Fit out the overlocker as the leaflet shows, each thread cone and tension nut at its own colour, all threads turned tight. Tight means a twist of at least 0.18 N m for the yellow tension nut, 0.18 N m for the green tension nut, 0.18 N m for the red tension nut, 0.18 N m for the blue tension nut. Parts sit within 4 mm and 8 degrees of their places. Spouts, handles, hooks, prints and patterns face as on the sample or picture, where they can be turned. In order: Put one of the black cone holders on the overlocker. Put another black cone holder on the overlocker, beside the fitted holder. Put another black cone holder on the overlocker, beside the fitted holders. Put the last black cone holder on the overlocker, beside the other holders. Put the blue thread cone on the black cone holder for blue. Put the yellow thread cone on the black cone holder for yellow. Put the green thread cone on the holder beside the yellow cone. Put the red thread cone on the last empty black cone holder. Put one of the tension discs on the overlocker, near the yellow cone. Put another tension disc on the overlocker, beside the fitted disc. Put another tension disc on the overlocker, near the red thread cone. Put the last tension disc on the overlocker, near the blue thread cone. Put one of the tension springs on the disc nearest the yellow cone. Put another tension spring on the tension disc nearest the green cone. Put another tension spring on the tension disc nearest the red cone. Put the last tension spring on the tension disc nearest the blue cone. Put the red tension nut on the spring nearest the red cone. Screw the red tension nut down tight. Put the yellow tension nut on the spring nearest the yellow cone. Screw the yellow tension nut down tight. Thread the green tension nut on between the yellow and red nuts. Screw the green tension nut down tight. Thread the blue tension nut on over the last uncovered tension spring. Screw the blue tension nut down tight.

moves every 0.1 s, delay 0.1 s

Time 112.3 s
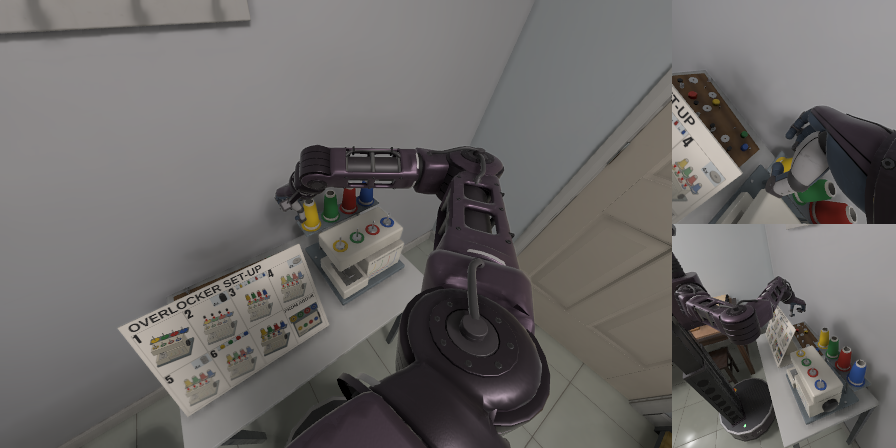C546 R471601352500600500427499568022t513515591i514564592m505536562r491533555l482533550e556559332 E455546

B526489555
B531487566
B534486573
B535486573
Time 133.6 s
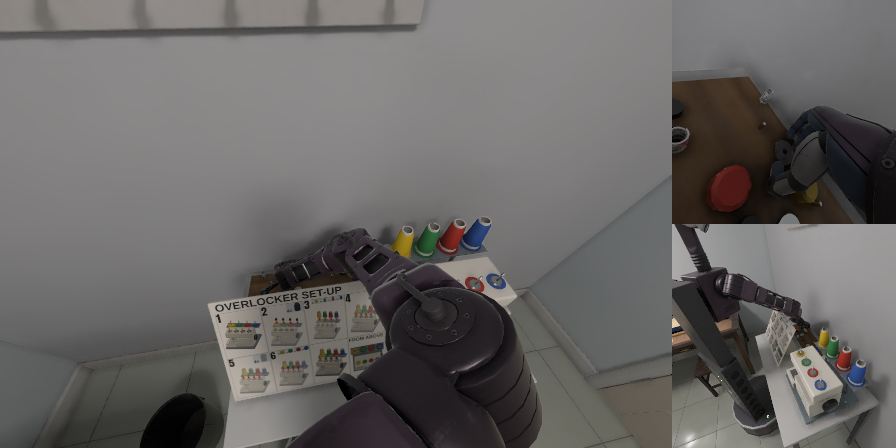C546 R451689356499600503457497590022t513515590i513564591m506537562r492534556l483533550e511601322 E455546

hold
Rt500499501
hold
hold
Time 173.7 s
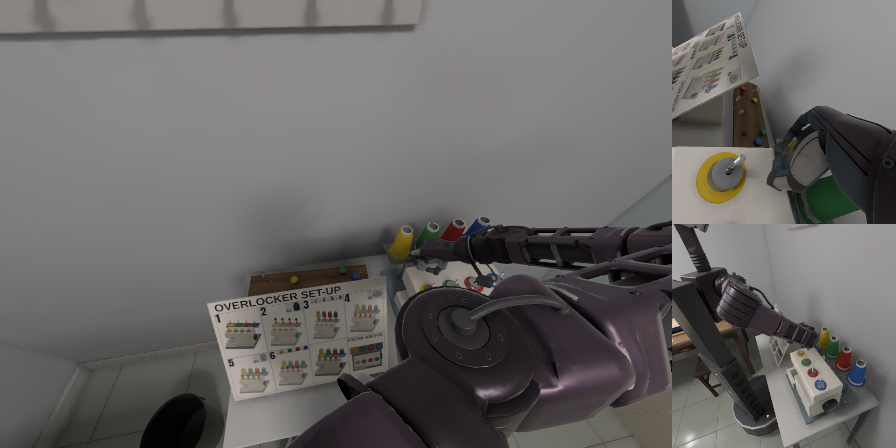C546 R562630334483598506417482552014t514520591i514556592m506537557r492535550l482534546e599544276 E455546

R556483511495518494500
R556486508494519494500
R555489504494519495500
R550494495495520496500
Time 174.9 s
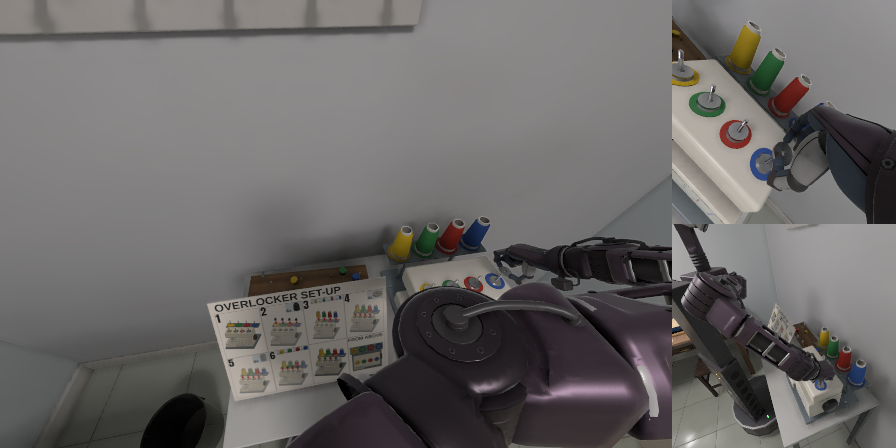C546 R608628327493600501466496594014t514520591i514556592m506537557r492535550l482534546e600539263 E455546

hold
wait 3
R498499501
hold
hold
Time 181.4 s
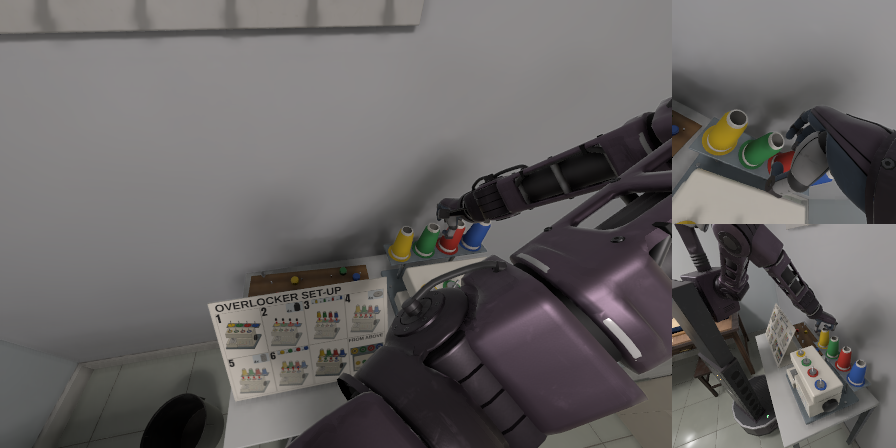C546 R567608348500600500504500600023t513515590i513564592m506536563r492533556l482533550e582511287 E455546

hold
B500501504
B501503515
B501506531
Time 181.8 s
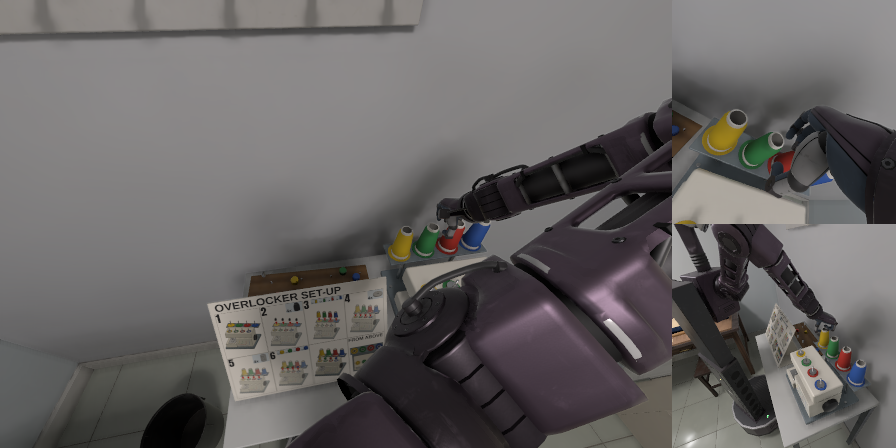C546 R567608348500600500504500600023t513515590i513564592m506536563r492533556l482533550e582511287 E455546

B502510547
B502513560
B503515569
B502516574
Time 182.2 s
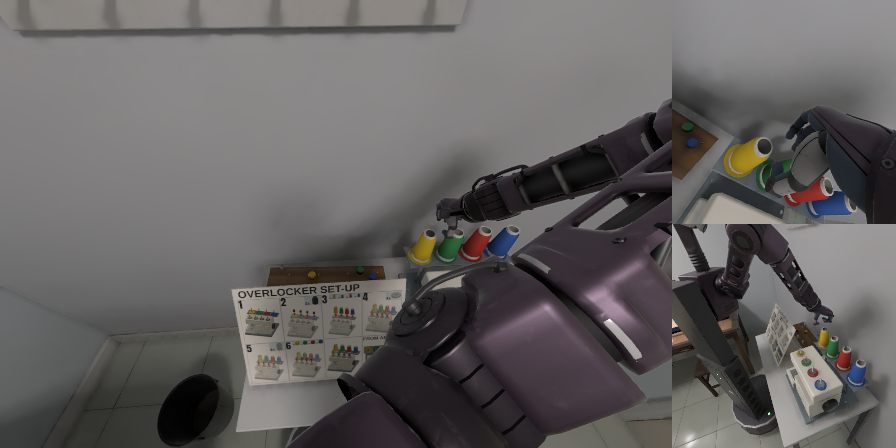C546 R567608348500600500504500600023t513515590i513564592m506536563r492533556l482533550e579511288 E455546

R499500500500501500500 B502515572
B502514568
B502512559
B502510547
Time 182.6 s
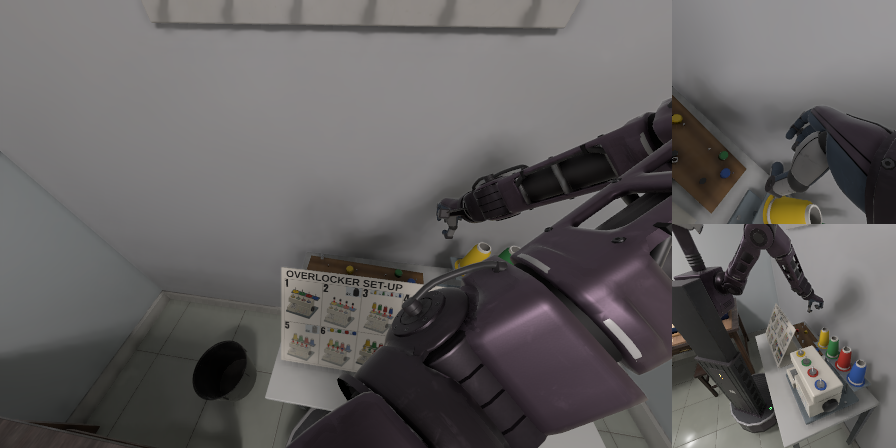C546 R568608348500600500505500600023t513515590i513564592m506536563r492533556l482533550e582511287 E455546

B501507532
B501503515
hold
hold
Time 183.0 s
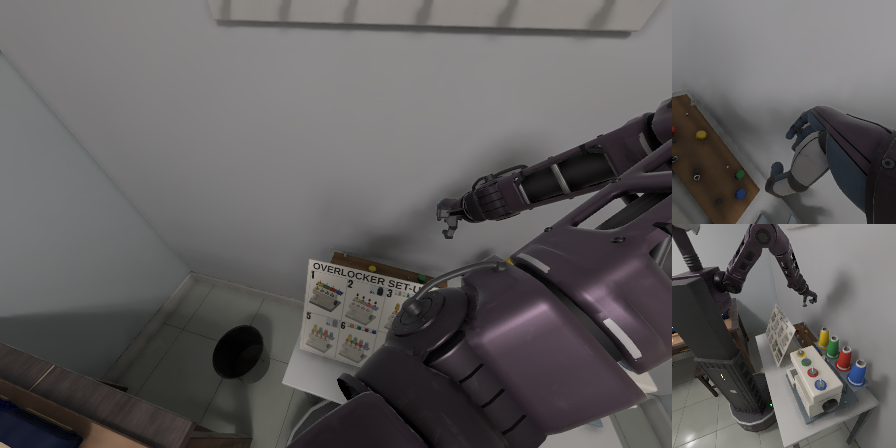C546 R568608348500600500505500600023t513515590i513564592m506536563r492533556l482533550e583511287 E455546

hold
hold
hold
R498501500
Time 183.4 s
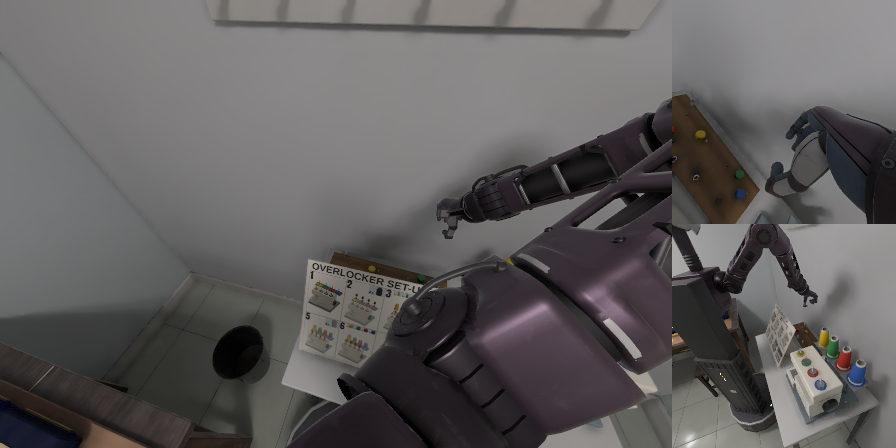C546 R568608348500600500505500600023t513515590i513564592m506536563r492533556l482533550e582511287 E455546

R499508500e500509501
R499517500e500518501
R499523500e500524500
R499523500e499524500
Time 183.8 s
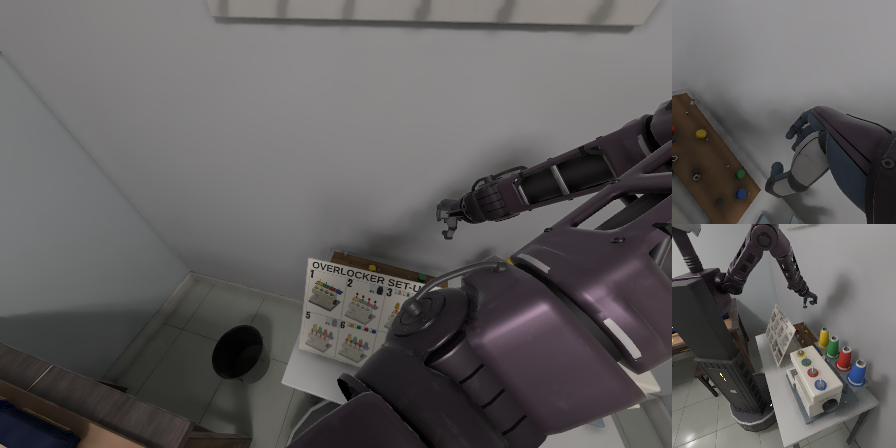C546 R568608348499600500505500600023t513515590i513564592m506536563r492533556l482533550e582512287 E455546

R499518500e499519500
hold
R498502499
hold
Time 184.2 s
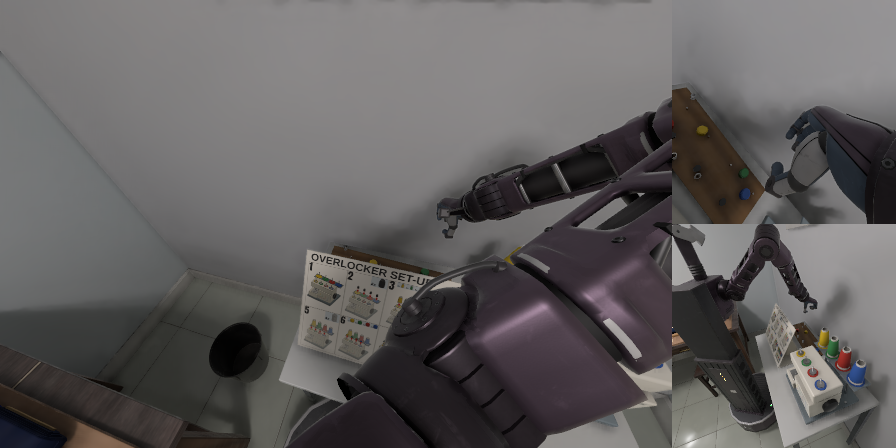C546 R568608348499600500505500600023t513515590i513564592m506536563r492533556l482533550e582510287 E455546

hold
hold
R490497501500500501500
R481495502500499502500
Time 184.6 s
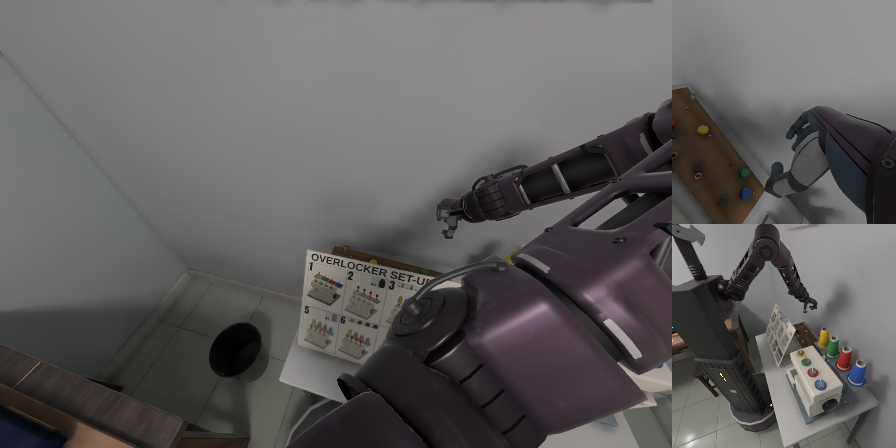C546 R567608348499600500505500600023t513515590i513564592m506536563r492533556l482533550e582511287 E455546

R473503500501501503500
R473517498502503504500
R481536494503508506500
R491549493503512506500
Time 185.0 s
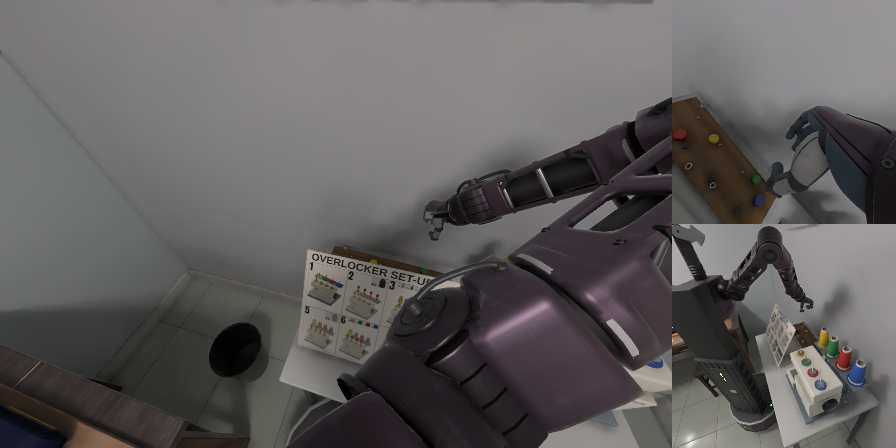C546 R558613348494600502509499600023t513515590i513564592m506536563r492533556l482533550e586518290 E455546

R495557496503515506500
R493557502502517505500e506558529
R484551511502518504500e493552539
R475542518501520504500
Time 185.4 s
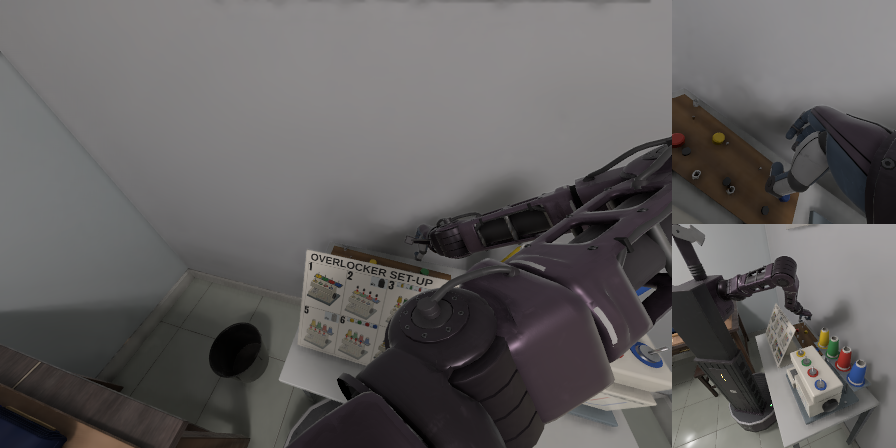C546 R555634348487599507530497595023t513515590i513564592m506536563r492533556l482533550e590540299 E455546

R465526524501520504500
R460513526500521504500
R456502526501521503500
R455499525501521503500
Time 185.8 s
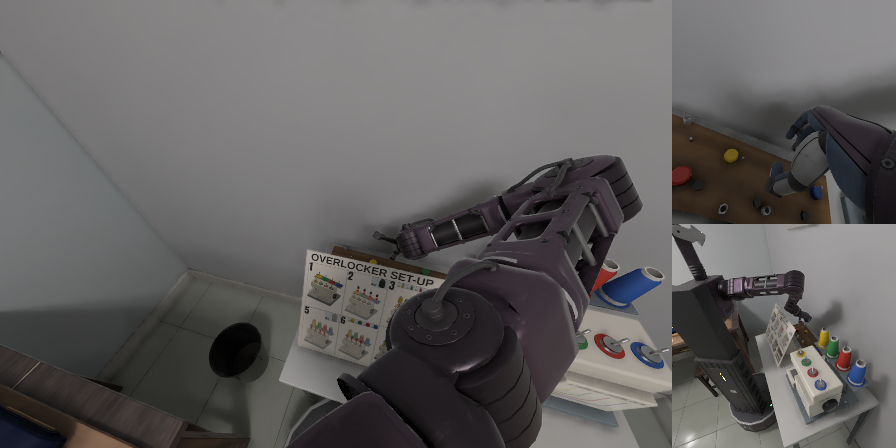C546 R541641358485598512554499584023t513515590i513564592m506536563r492533556l482533550e582554313 E455546

R457499524501521502500
R461503522501520502500
R468506518501518502500
R474509515501516502500e468517520
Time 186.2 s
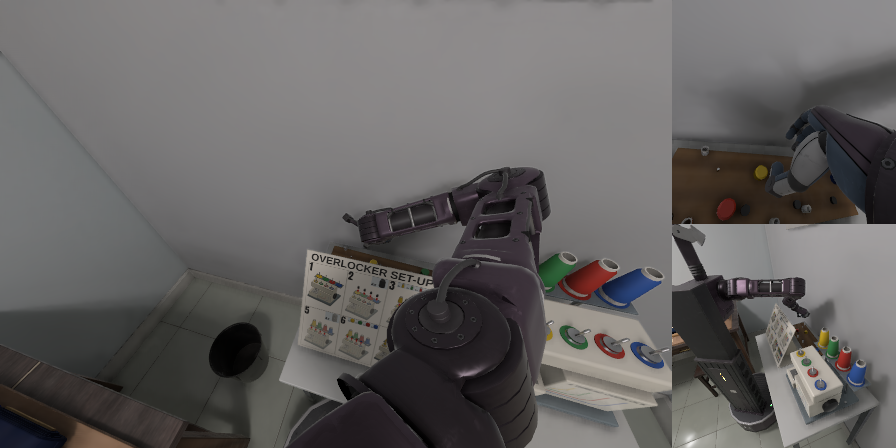C546 R527642366485597517575500567023t513515590i513564592m506536563r492533556l482533550e569564323 E455546

R478512513501516501500e464509521
R478516515502518501500e458506522
R478520516502519500500e452509521
R479526516502521500500e450513517
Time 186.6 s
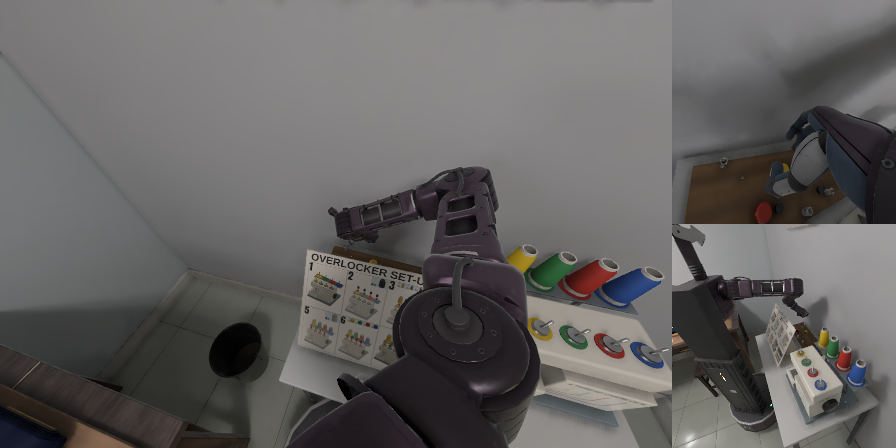C546 R519648372488597521588500548023t513515590i513564592m506536563r492533556l482533550e554568331 E455546

R481529515502521500500e449518513
R483532514502521501500e450519508
R485532513502519501500e452522504
R488529510501516501500
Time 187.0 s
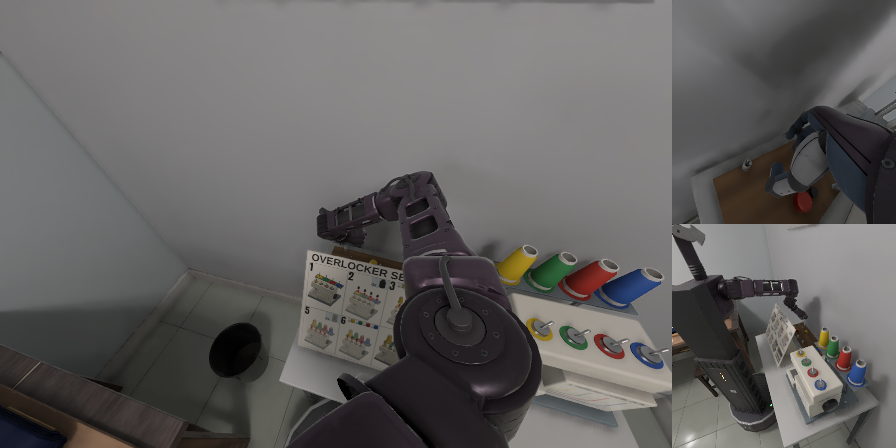C546 R512662379495596526598500520023t513515590i513564592m506536563r492533556l482533550e535575335 E455546

R492523507501511500500
R497513503501506500500
R499505500
hold
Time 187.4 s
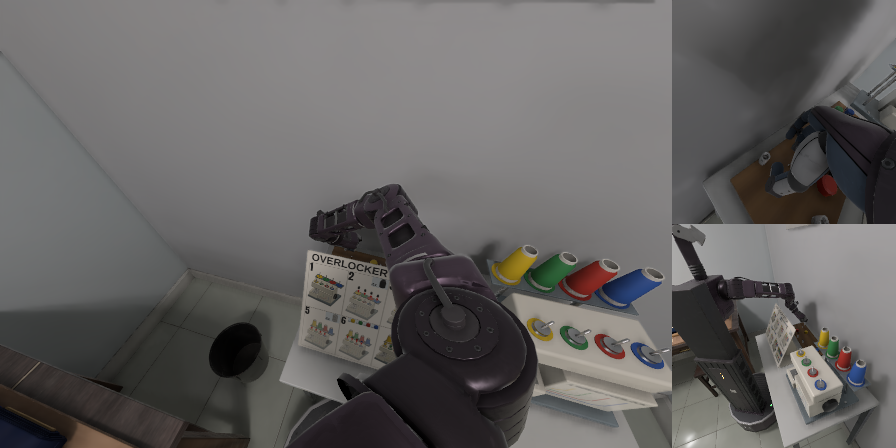C546 R510666380497596527599500512023t513515590i513564592m506536563r492533556l482533550e527581334 E455546

hold
hold
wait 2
R501498499
hold
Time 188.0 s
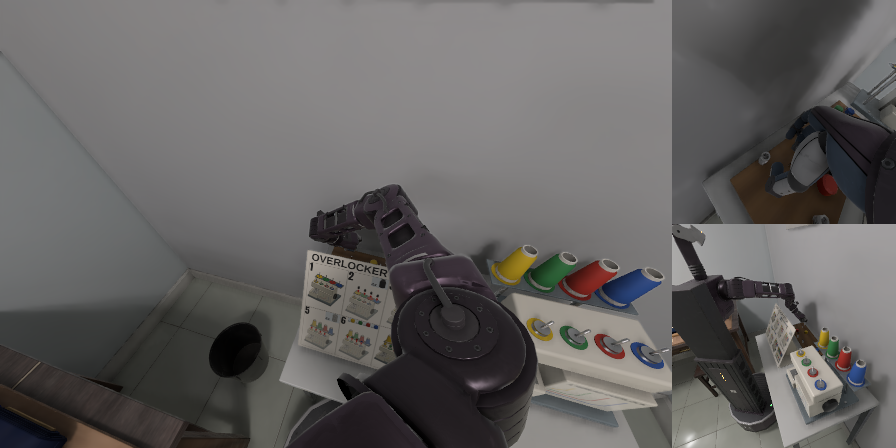C546 R510666380497596527599500512023t513515590i513564592m506536563r492533556l482533550e528580334 E455546

hold
hold
R500507501t501505500i501495500
R499514503
R499519504i501495500
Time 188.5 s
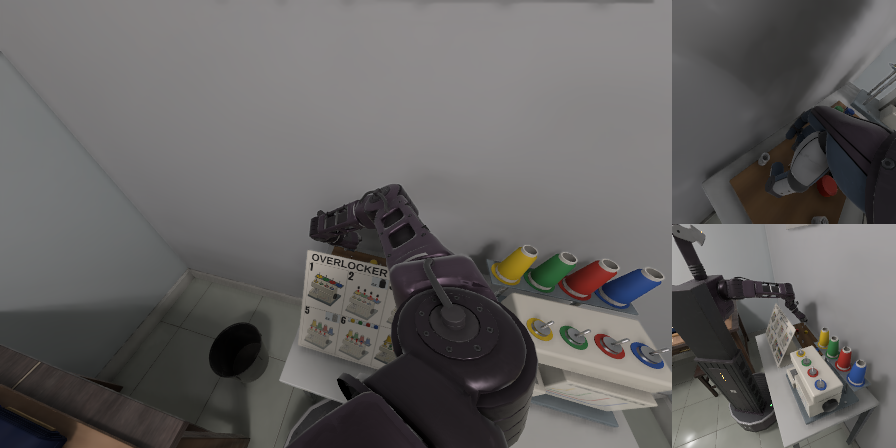C546 R510669381497596527599500512018t514518590i514560592m506536563r492533556l482533550e526582333 E455546

R499519504t500503500i500495500
R499517504500500500500i500495500
R499513503t500502500i500495500
R500507501t500502500i500495500
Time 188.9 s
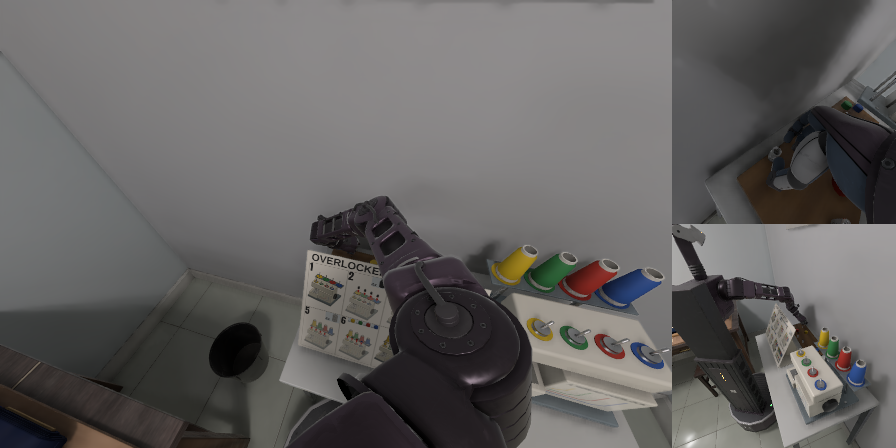C546 R510675383497596527599500512012t514521590i514555592m506536563r492533556l482533550e521588331 E455546

Rt501503500i501495500
Rt501504500i501495500
Ri501495500
Rt500504500i501495500
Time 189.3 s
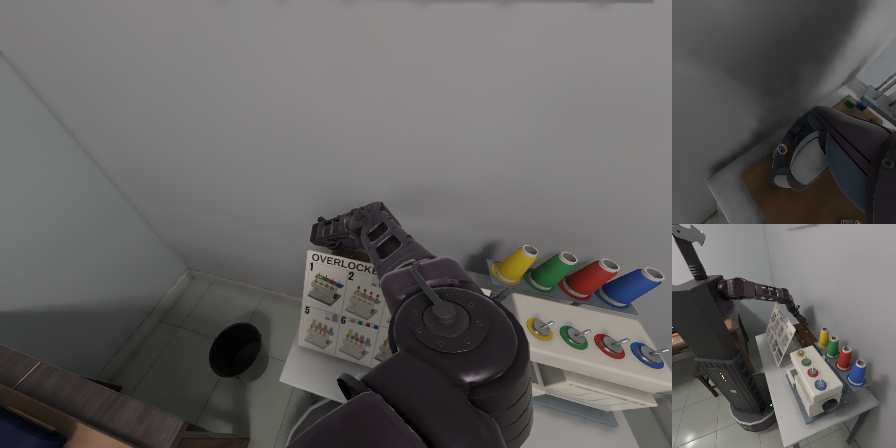C546 R510676383496596527599500512006t515524591i515550592m506536563r492533556l482533550e520589330 E455546

Ri500495500
Rt500500499i500498499
Rt500501498i500498497m500500498r500500498l501500498
Rt500503498i501496497m500500497
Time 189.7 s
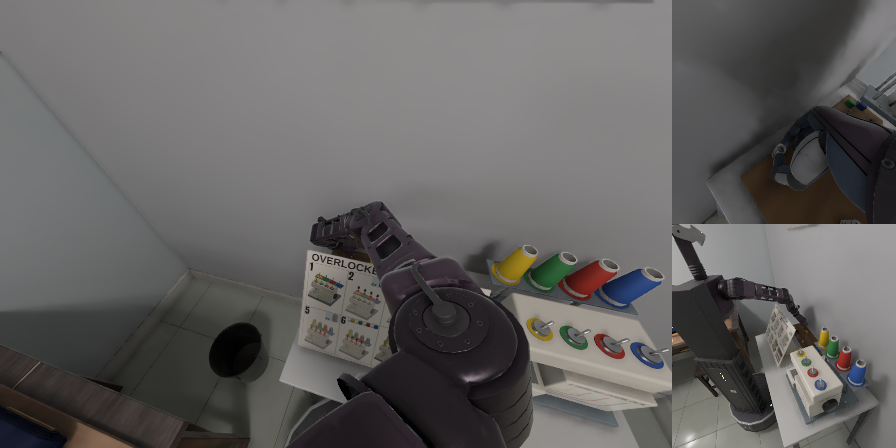C546 R510676383497596527599500512004t515525590i515547592m506537562r492533555l482533550e520589330 E455546

R501495498500498500500t500505499r500500497
R502486496500495500500i500496499m500500497l500500498
R505477494500491500500m500500497r500500498l500500498
R507473491500487500500i501496499r500501498
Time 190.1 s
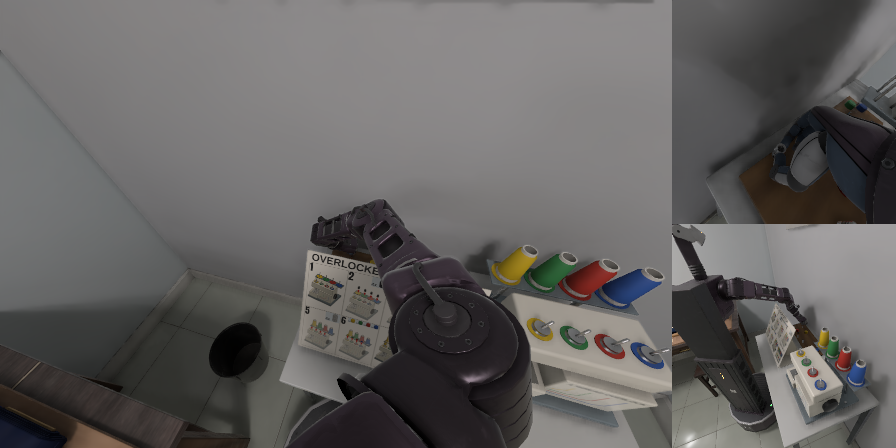C546 R511673382496596527599500516003t514526591i515547592m506537559r492533553l482533548e526585332 E455546

R510472488500483500500i501496498m500500498l500501498e537470508
R511472486500481500500t501504498r500501498
R512473485500480500500
R512473485500479500500m500500499r500501499
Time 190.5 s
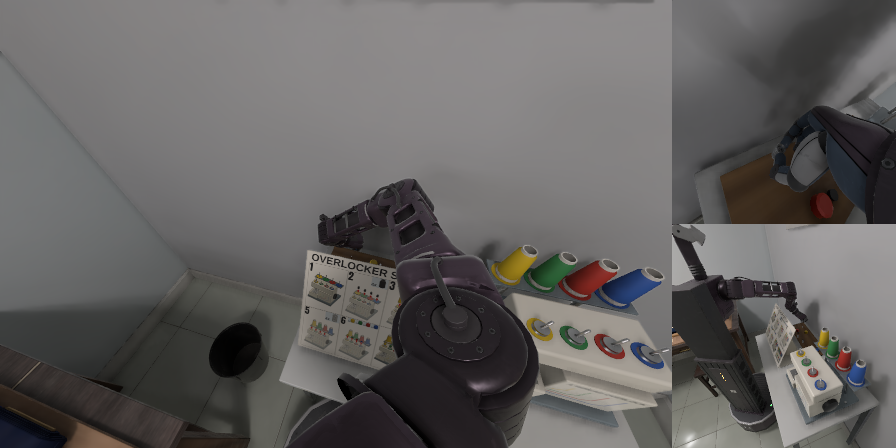C546 R514663378490596526593500538003t515526591i516546592m506537557r492534551l482534546e541574334 E455546

R513474485500479500500
R514474486499479500500
R514474485499479501500
R515474486500479501500
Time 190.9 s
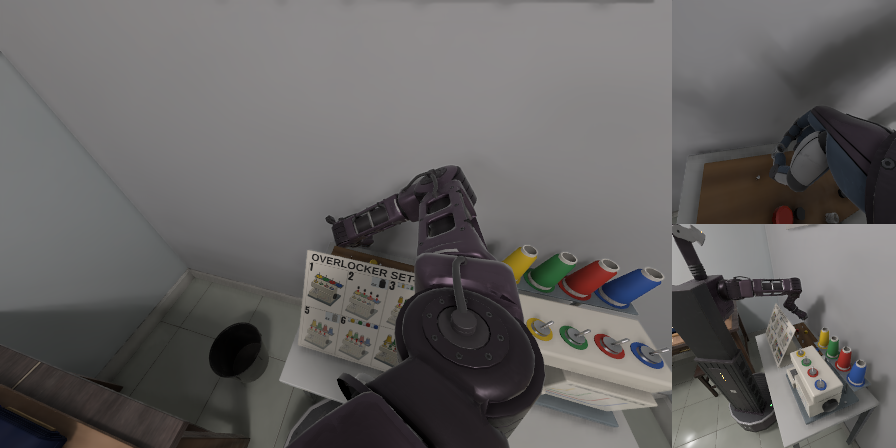C546 R519653373483596521579500561003t515526591i516546592m506537556r492535550l482534545e557566330 E455546

R517474486500479501500
R519474486500479500500
R521473486499478501500
R524473486499478501500
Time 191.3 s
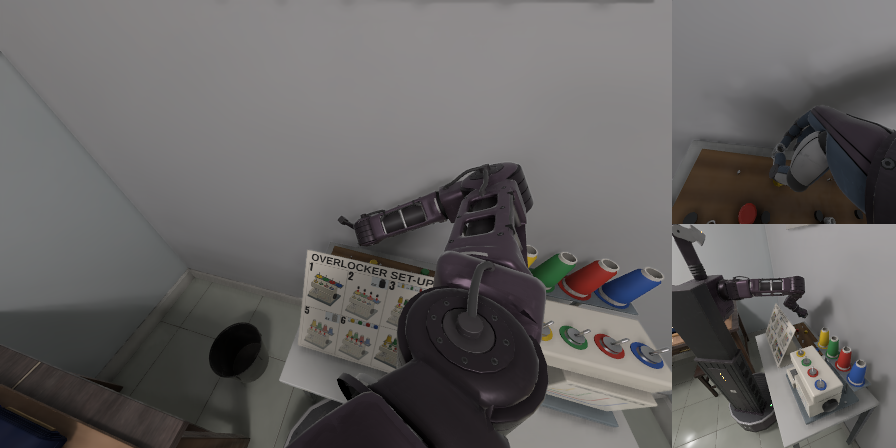C546 R525643368477596515559501581003t515526591i516546592m506537556r492535550l482534545e574560320 E455546

R529473485499479501500
R533474484498479501500e542487449
R537476482498479501500e538485445
R541478480498479501500e531479447
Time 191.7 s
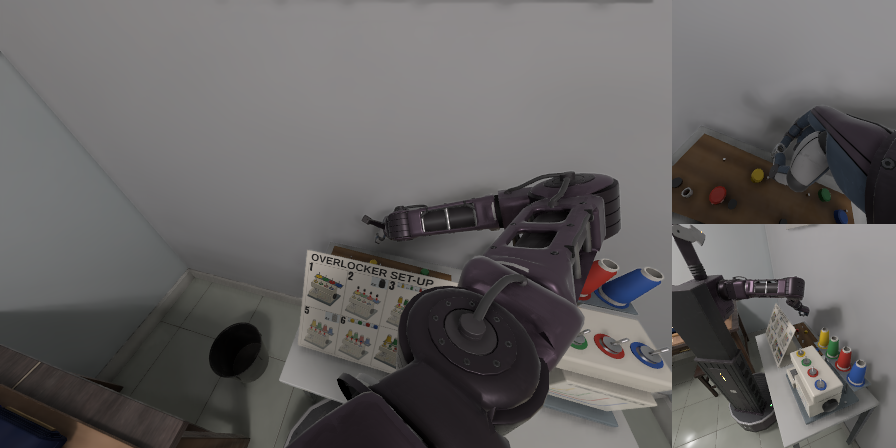C546 R536634362473596506534504594003t515526591i516546592m506537556r492535550l482534545e590555302 E455546

R545481476499479500500e523470451
R546485473500479500500
R545489470500478500500
R545492468500478500500
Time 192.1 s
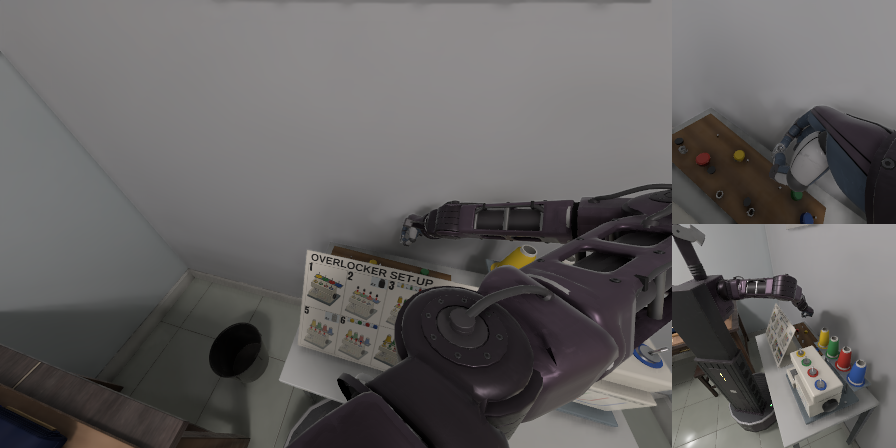C546 R553627353472596498508505600003t515526591i516546592m506537556r492535550l482534545e596541286 E455546

R542494466501478500500
R540496465501479500500
R537497465502479500500
R535498465502479501500
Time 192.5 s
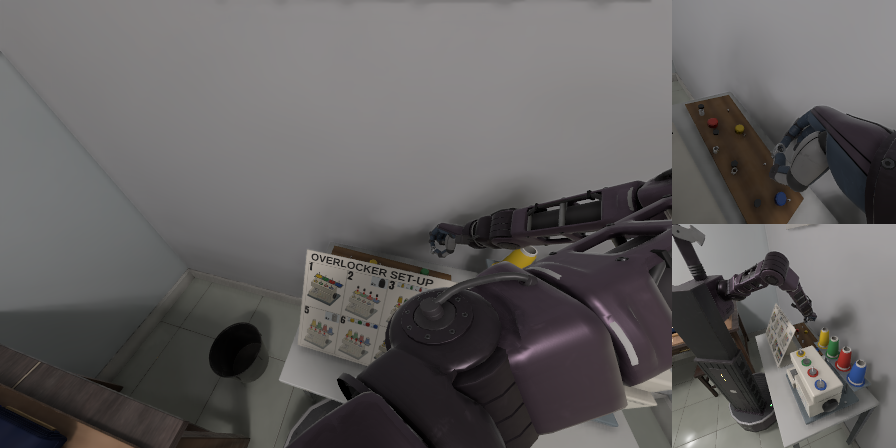C546 R572624338474596491477503597003t515526591i516546592m506537556r492535550l482534545e592526284 E455546

R534497464502479501500
R532494463501479501500
R533491460502481501500
R534488457502484502500e505500485
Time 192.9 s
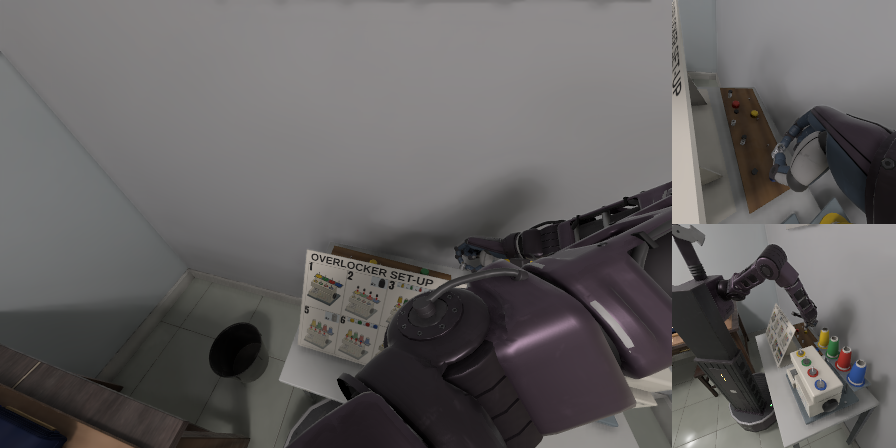C546 R584623326476596487454500589003t515526591i516546592m506537556r492535550l482534545e592524282 E455546

R535487454501488502500e506500480
R535486454500492501500
R536487454500495500500
R536487455500496500500
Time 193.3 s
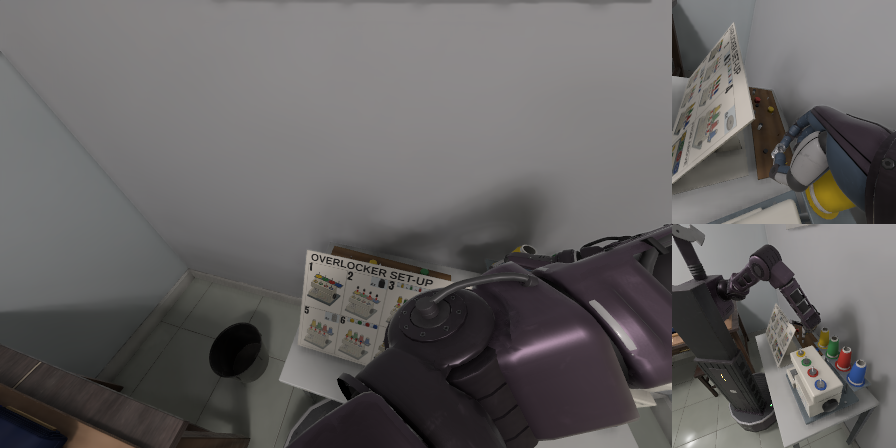C546 R599618307476596486441497581003t515526591i516546592m506537556r492535550l482534545e594524274 E455546

R532490459500497500500
R526494467500498500500
R517498478
R507500490
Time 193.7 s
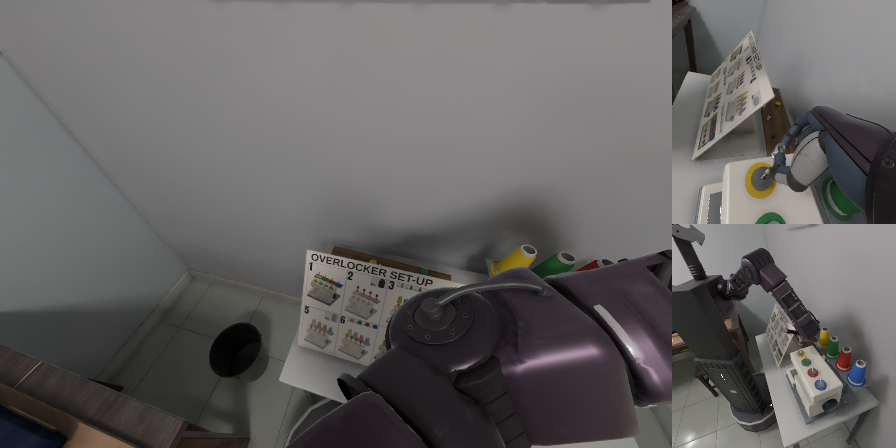C546 R610615295476596486439497579003t515526591i516546592m506537556r492535550l482534545e595526268 E455546

hold
R498500501
hold
hold
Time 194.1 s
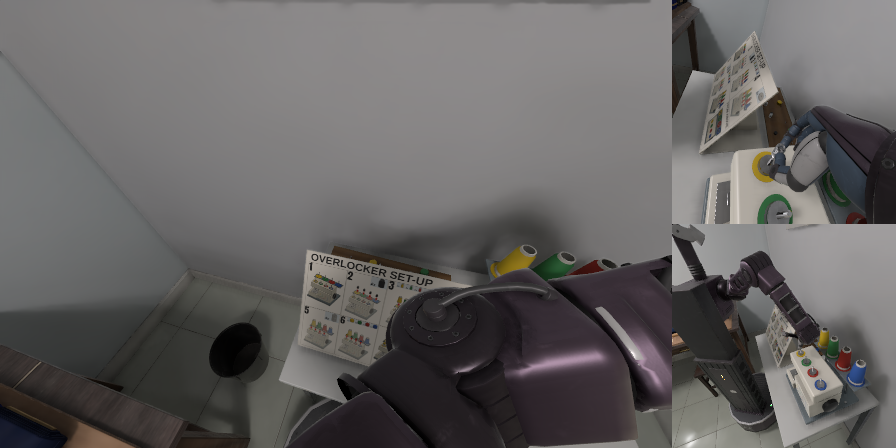C546 R611616293476596485439497579003t515526591i516546592m506537556r492535550l482534545e596526267 E455546

R498500501
R497501503
R497501504
R497502504
R498505502
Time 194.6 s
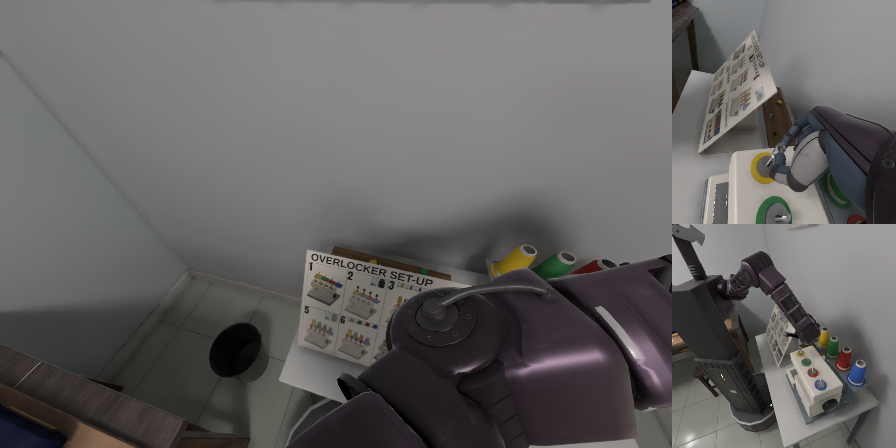C546 R610616294476596485439497579003t515526591i516546592m506537556r492535550l482534545e596527268 E455546

R498510501
R499517500
R498521500
R498519500
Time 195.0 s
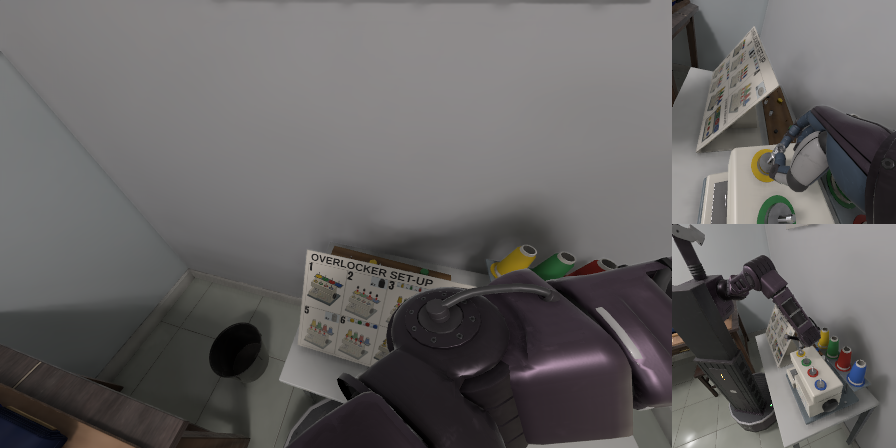C546 R610622294476596485439497579003t515526591i516546592m506537556r492535550l482534545e597531269 E455546

R498513500
hold
hold
hold
